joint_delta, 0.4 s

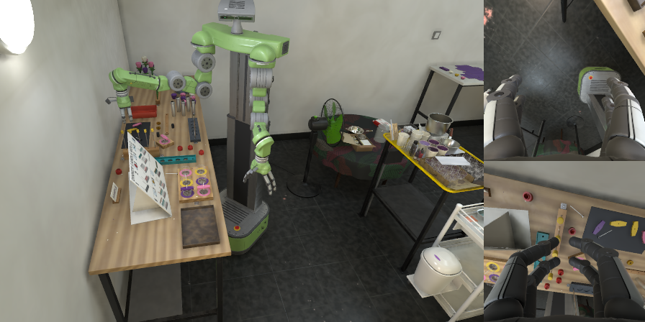R joints 27 5 97 7 54 -140 147, 503 -413 256, 0 0 -100, -50 -86 0, 14, tips 18 -15 146, 18 15 147, -18 15 146, -18 -15 146. L joints 36 -25 83 52 54 -140 108, 397 428 143, 0 0 -100, 0 -100 0, 126, tips 18 74 147, 18 -74 147, -18 -74 147, -18 74 147. Torso joints 805. Base. Camera 1407 1015 1122, -67 -46 -58, -59 81 4

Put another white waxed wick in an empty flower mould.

R563450494523460554558499t500500501i500501500m500500501r500501500 L500501500500500500500500 B500500500
